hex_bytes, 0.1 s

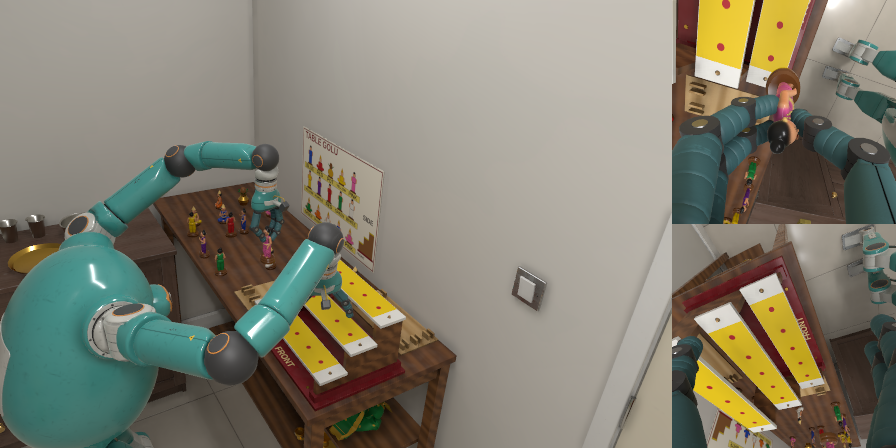R -1 742 991, -3 98 22, -98 1 -20, 126, tips 0 -75 145, 12 75 146, -12 74 146. L -158 712 1310, 1 100 0, -69 1 -73, 6, tips 0 12 145, 12 -11 146, -12 -11 146. Base. Camera 1907, 2 45 89, 100 -5 0

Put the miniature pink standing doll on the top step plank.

800800800800800800000800800800800800800800800800800800800800800800FFF8008008008008008008008008008137FA7FD
